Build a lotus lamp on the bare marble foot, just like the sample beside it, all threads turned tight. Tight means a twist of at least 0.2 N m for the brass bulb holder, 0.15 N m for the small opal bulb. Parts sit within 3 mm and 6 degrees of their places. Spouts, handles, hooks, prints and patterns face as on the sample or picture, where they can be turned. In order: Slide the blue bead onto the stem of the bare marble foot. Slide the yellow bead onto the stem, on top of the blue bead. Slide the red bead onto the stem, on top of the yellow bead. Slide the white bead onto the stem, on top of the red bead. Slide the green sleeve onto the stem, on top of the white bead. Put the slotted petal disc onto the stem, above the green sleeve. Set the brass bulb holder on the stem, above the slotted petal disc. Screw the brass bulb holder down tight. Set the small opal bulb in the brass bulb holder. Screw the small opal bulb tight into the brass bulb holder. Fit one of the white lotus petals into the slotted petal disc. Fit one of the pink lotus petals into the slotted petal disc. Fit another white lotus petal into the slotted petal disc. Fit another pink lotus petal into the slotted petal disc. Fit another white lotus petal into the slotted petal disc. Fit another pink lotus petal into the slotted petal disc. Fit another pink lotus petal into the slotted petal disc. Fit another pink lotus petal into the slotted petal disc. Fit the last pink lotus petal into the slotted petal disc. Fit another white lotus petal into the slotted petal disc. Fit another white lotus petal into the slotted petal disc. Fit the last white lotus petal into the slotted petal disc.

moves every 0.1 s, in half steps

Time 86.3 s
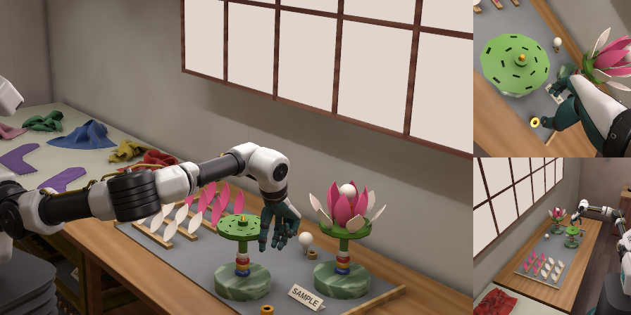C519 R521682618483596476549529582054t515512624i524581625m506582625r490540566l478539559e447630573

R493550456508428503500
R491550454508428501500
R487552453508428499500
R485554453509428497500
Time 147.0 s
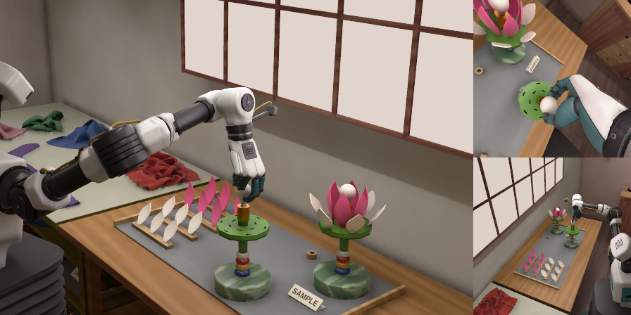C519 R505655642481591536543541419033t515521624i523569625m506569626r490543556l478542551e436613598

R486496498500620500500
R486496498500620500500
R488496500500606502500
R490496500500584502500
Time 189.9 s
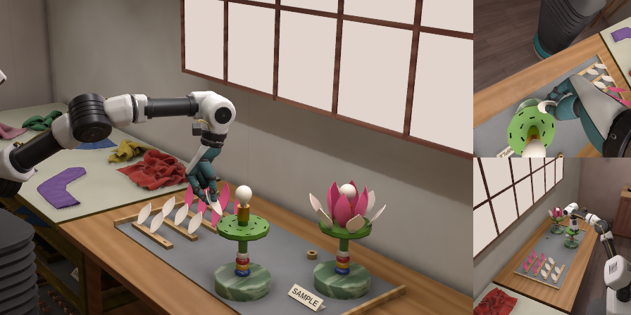C519 R484664650537588470417546532000t515539625i524552626m507553626r490541561l478540555e410611651

R496508499
R496510499500498500500
R496512499
R498514500
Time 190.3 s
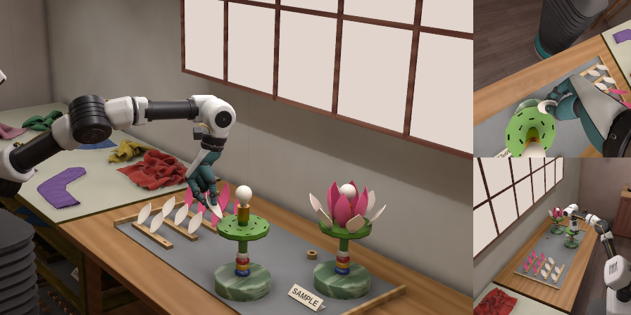C519 R484666650538588471417546531000t515539625i524552626m507553626r490541561l478540555e410612650

R500516498
R500514498
R500510498
hold
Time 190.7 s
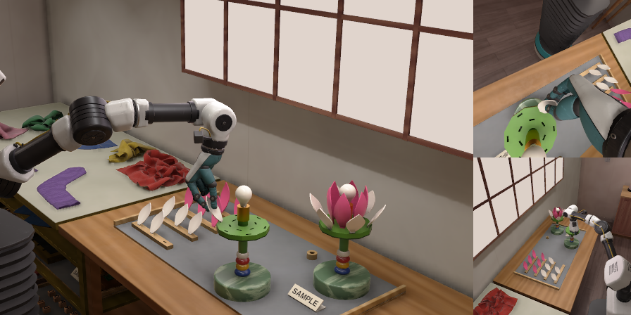C519 R484668650538588470417546531000t516539625i525552626m507552626r490541561l478540555e410613650

hold
R498500500t500504499
R496498499t500501500i500499500m500499500
R496496499t500499500i500501500m500501500
R496494499t500497500i500503500m500503500
R489484504t500495500i500505500m500505500
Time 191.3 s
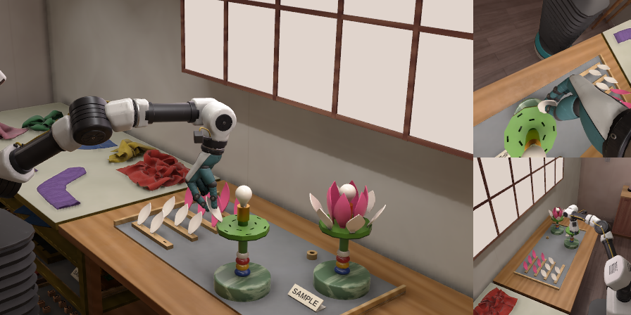C519 R484668650538588471417546531000t515538625i525553626m507554626r490541561l478540555e410613650

R482472509t500487499i501515500m500514499r500500502l500500502
R473458516496496497500t500491500i499513500m500511500r500499503
R471456518493490493500i499508500r500498503
R478472521484478485500i499502499r500499503l500500502
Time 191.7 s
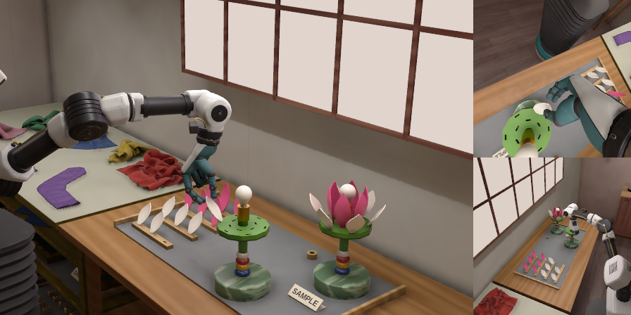C519 R481662652540587470417548528023t515528624i524566626m507566625r490540563l478540557e406609647

R490494525475466478500
R500512536470456471500
R505520547469450465500r500500501l501499501
R509526556471446463500
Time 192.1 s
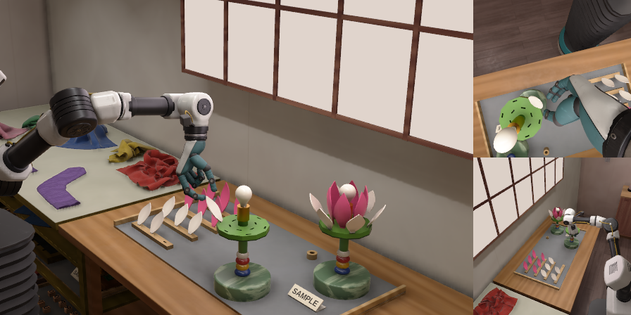C519 R482663659563571469424565495024t516527625i524566625m507566626r490540565l478539559e401606641

R513530561472444461500
R518532564472444461500
R522534566474446461500
R526532567473448463500
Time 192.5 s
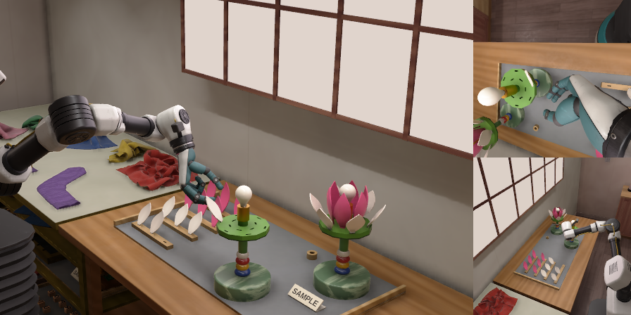C519 R487669672587547486452577458024t516527625i524566625m507566626r490540566l479539559e403610637

R526530565475450464500
R524530565475452464500
R523528560475454464500
R523528558475454466500
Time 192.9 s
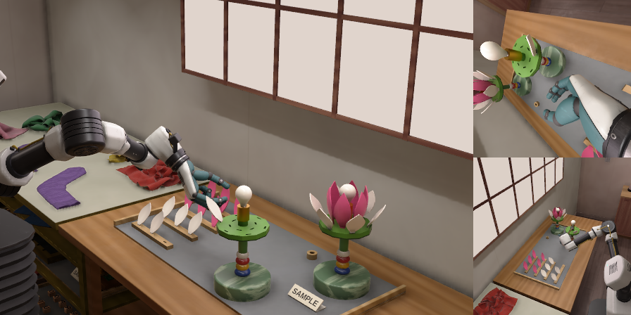C519 R492674686596525510488575434024t516527625i524566625m507566626r490540566l479539559e409618637

R523528556475456466500
R524528554475456464500
R522526552478456462500
R519524548479454464500
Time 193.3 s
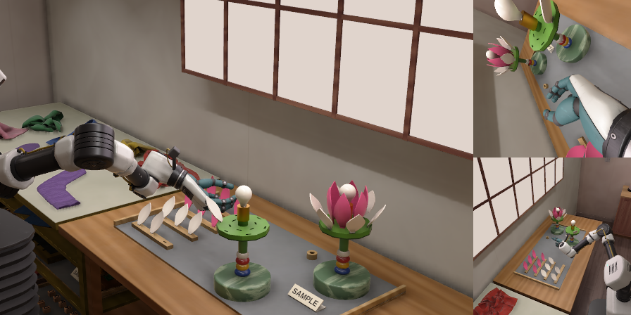C519 R497680698593506536525562425024t516527625i524566625m507566626r490540566l479539559e414627639

R517520545479454464500
R516518541479454464500
R516518539481452467500
R513516534479452468500
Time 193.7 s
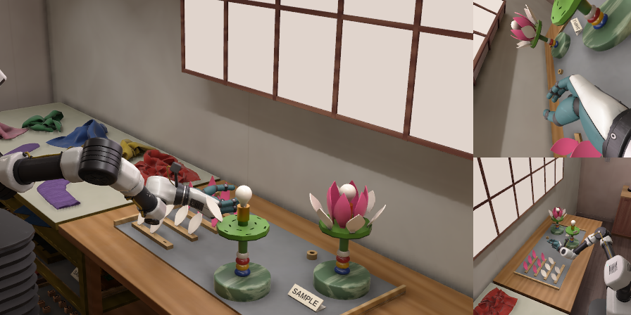C519 R500684708577493564560542432024t516527625i524566625m507566626r490540566l479539559e417636638

R509514530476452470500
R504514527474452470500
R502514525472452471500
R499510522470454473500
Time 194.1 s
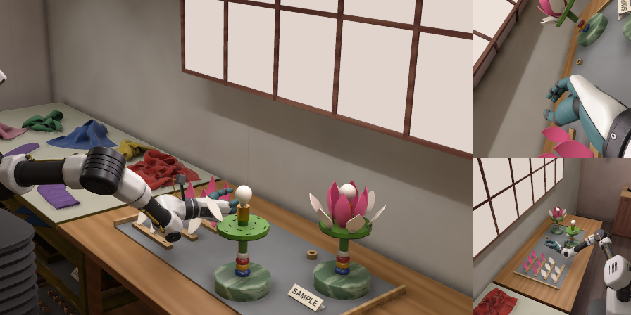C519 R500688716551492586585518451024t515527625i524566625m507566626r490540566l479539559e418641638

R497506522470456475500
R492504523467456477500
R492502523467456477500
R491500521465458478500
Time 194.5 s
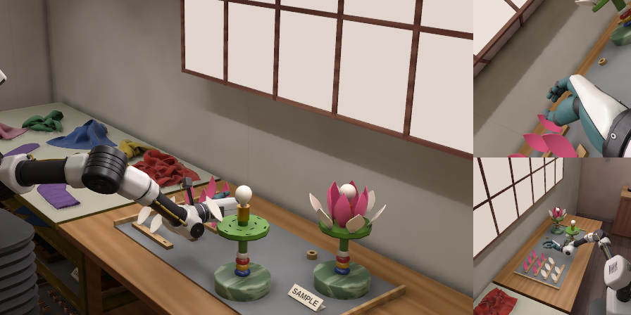C519 R498690721523506597597496478024t515527625i524566625m507566626r490540566l479539559e419640641

R491498519465458480500
R491494517462458482500
R492494515462460484500
R490492513458460483500
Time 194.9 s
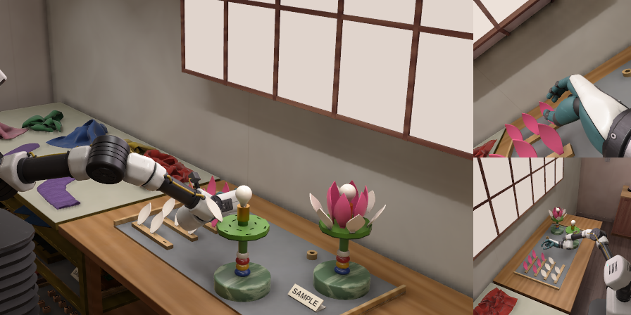C519 R496691724498528596598482508024t515527625i524566625m507566626r490540566l479539559e420636647

R490490513456458485500
R488490512451458488500
R486492512447458490500
R486490510443460491500
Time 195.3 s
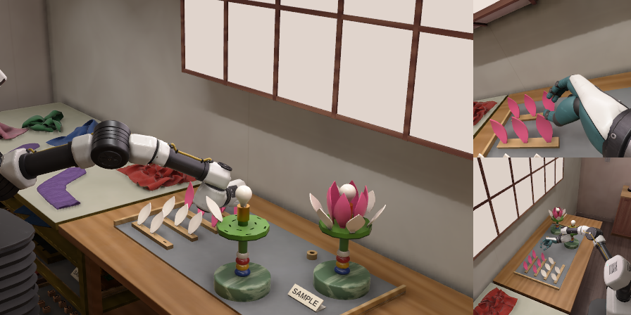C519 R494691726476557578589481541024t515527625i524566625m507566626r490540566l479539559e420629658

R487490508442464493500
R489492506452474496500
R491494503466482499500
R494496499482490499500
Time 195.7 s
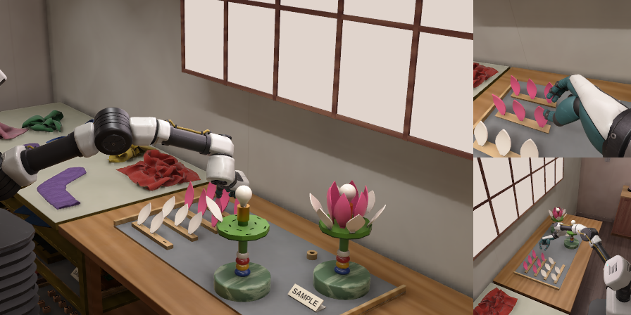C519 R492691726466579551579495561024t515527625i524566625m507566626r490540566l479539559e420625670

R496496499492496499500
hold
hold
hold
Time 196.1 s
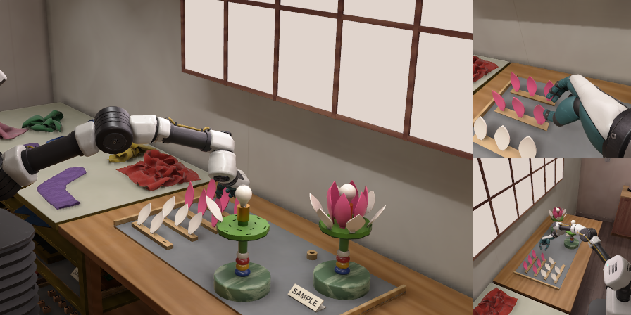C519 R492692726465581547578497562024t515527625i524566625m507566626r490540566l479539559e419625671

R491504507t500506500i500496501m500494500
R486514512
R481528517t499506500i500495500m500494500
R478534521t499506500i500493500m500494500
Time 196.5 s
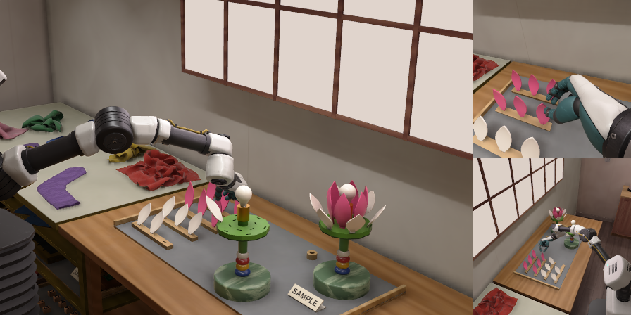C519 R490696728465581547578497563012t515533625i524561626m507560626r490540566l479539559e420625672

R478532521t500505500i500493500m500494500
R483524516t500505500i500494500m500494500
R491512509t500506499i500493499m500494499
Rt500506499i500494499
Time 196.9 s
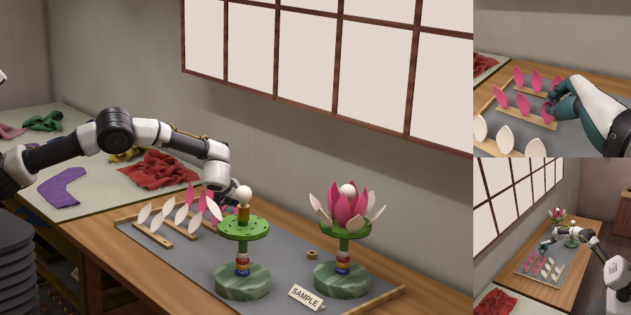C519 R488701731465581547578497562000t515539625i524554626m507553626r490540566l479539559e420626673

Rt500503499i499498499m499498499
Rt500505498i499498499m499498499r500501498l500501498
Rr500500497
R496488499l500500498
R496474501t500504499r500500497l500500498
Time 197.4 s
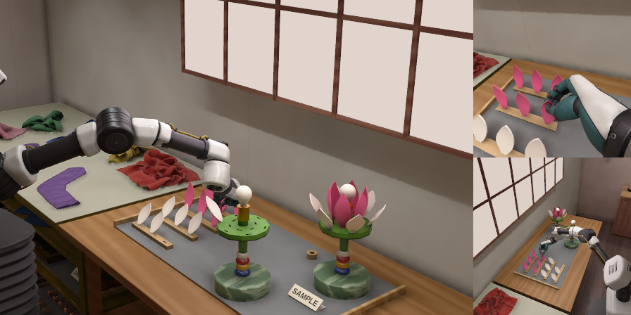C519 R488700731465581547578497562000t515539624i524553625m506553625r491540563l479539557e420626673

R498462502
R498458502
R498466500
R496478499
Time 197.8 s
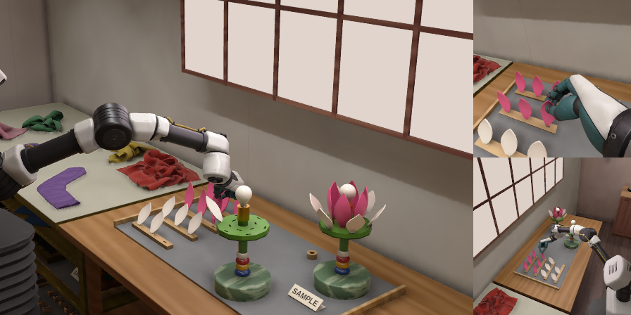C519 R488694732465581547578497562000t515539624i524553625m506553626r491540561l479539556e418623673

hold
Rr499501499l500501499
hold
hold
R496486499509502507500
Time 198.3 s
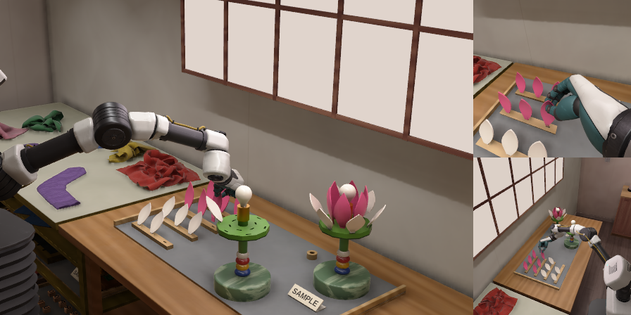C519 R488693732465581547578497562000t515539624i524553625m506553626r490541561l478540555e418622672

R494476497518504515500
R493462493534508530500
R491450491544510539500
R491442491552510545500
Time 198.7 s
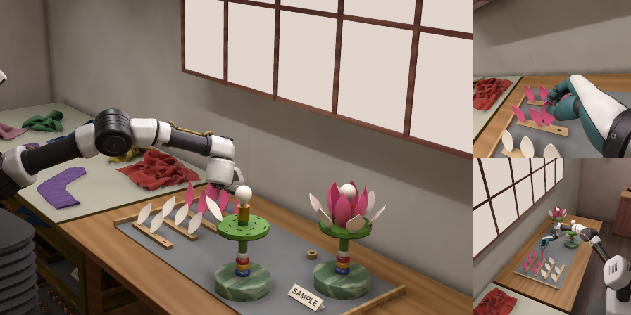C519 R487685731453559566582500558000t515539624i524553625m506553626r490541561l478540555e420626669

R489440490555508547500
R489440490557506550500
R491440491557504550500
R493438491557502548500
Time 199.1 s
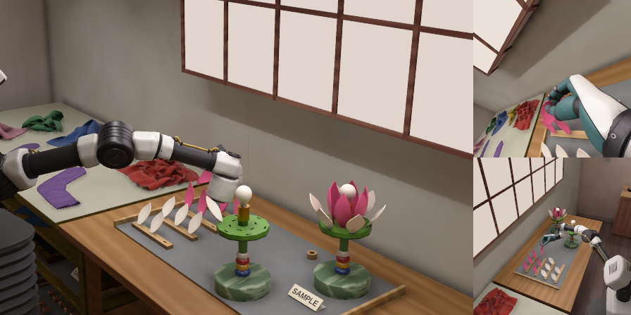C519 R486672730444513582583506556000t515539624i524553625m506553626r490541561l478540555e422633664

R493440491557500548500
R494440489557496548500
R496444487557494550500
R498444486557492548500
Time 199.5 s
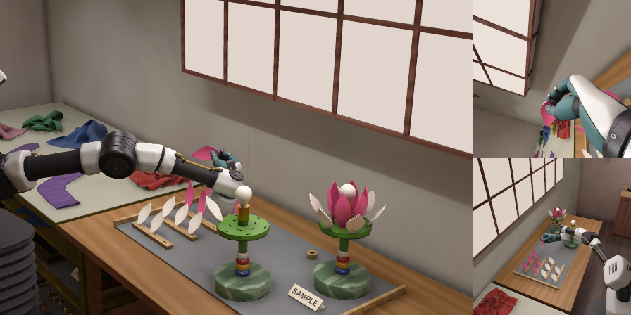C519 R486659728446463576579510561000t515539624i524553625m506553626r490541561l478540555e424639662

R503446484557490548500
R507448479560488546500
R511452471560486546500
R514454464560486544500
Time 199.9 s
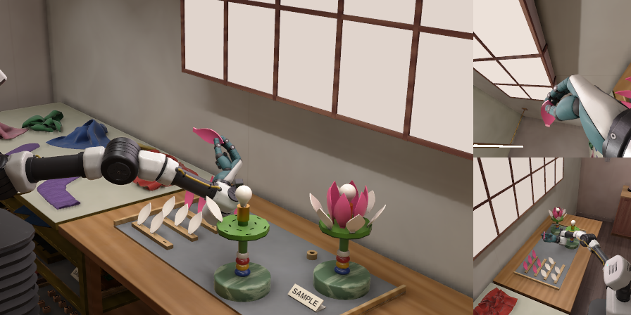C519 R488649722459423549570507571000t515539624i524553625m506553626r490541561l478540555e425644664

R517454456560484542500
R522456449563482538500
R525460443563482536500
R528462440563480534500
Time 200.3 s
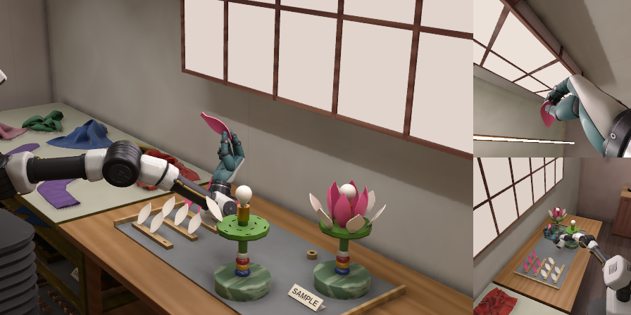C519 R494640710479403508561493579000t515539624i524553625m506553626r490541561l478540555e425646666

R530462436566480531500
R531466434567480525500
R533468432570480521500
R533472432570478517500
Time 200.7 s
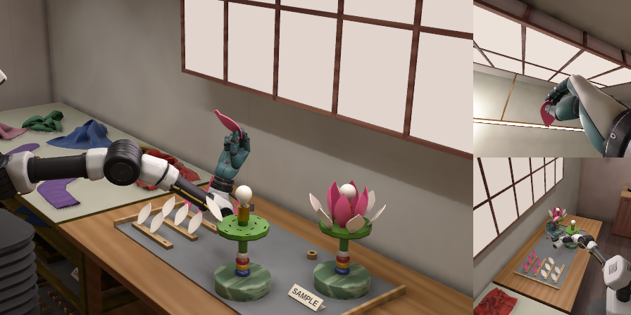C519 R502634695497408462553466578000t515539624i524553625m506553626r490541561l478540555e426646668

R531474432571478513500
R529478432572478507500
R525480433572480503500
R519484434573480497500
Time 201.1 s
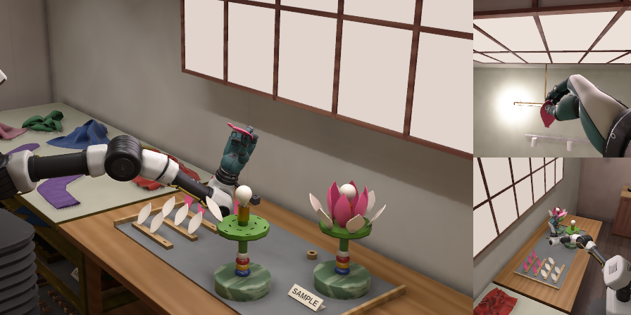C519 R509632681509436424545434561000t515539624i524553625m506553626r490541561l478540555e425644672

R512488435572482493500
R508492435573482487500
R502494436572484483500
R496494435572486479500
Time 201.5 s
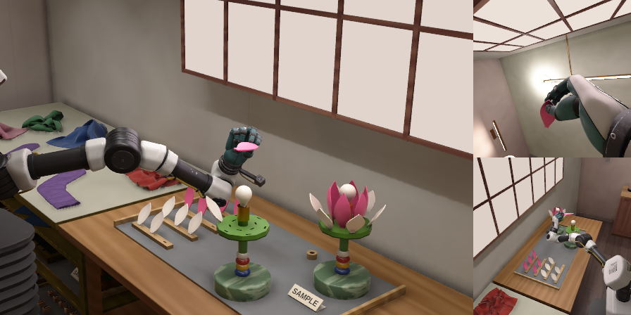C519 R511634667515477404532409527000t515539624i524553625m506553626r490541561l478540555e424640675

R490496434571488477500
R486500435571492475500
R482502434569494473500
R480504436569496471500
